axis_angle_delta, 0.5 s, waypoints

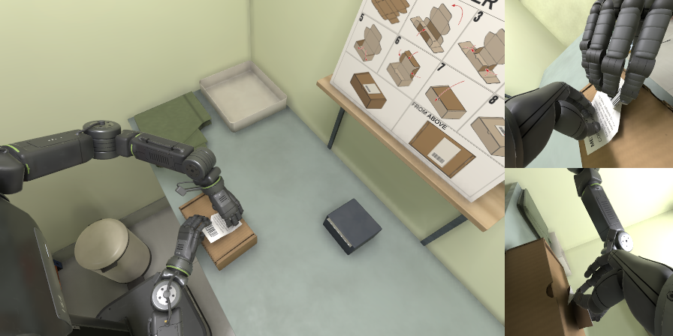R 410 4 912, 75 25 -61, 31 69 65, 27, tips 16 20 103, 18 62 103, 4 57 104, -11 57 102, -24 57 92. L 481 -2 884, 0 -2 -100, -10 99 -2, 15, tips 13 -27 104, 18 -54 105, 3 -54 105, -11 -55 103, -23 -56 92. Base. Camera 376 -316 1650, 30 46 -84, 82 -57 -2

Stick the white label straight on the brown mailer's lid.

right position: 0.0 -0.2 0.0; gripper: 3.5; thumb: -0.4 -0.9 0.1; index: -0.1 -0.5 0.2; middle: 0.0 0.1 0.0; ring: 0.0 0.0 0.0; little: 0.0 0.1 0.0
left position: 0.0 0.0 -0.3; rotation: -0.95 -0.25 -0.19 0.1; gripper: 2.0; thumb: -0.2 0.5 0.1; index: 0.0 0.0 0.0; middle: 0.0 0.0 0.0; ring: 0.0 0.0 0.0; little: 0.0 0.0 0.0
base: 0.0 0.0 0.0
